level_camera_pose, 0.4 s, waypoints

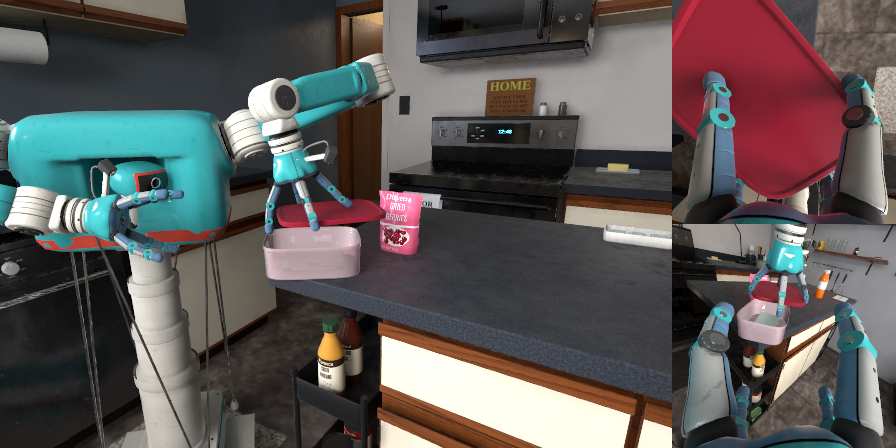R -299 182 674, 98 15 12, 2 54 -84, 126, tips 0 -73 123, 73 0 123, 0 73 123, -73 0 123. L -56 187 723, 24 97 2, 22 -3 -98, 126, tips 0 79 120, 81 0 120, 0 -80 119, -75 0 121. Camera 299, -1 27 96, 100 2 0
R425546418598515512502554416126t500500500i500500500m500500500r500500500 L486547431524597502522497402126t500500500i500500500m500500500r500500500

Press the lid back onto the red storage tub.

Rt500501500 L477552437523597499507497400126t500463508i504500497m500554508r499500500
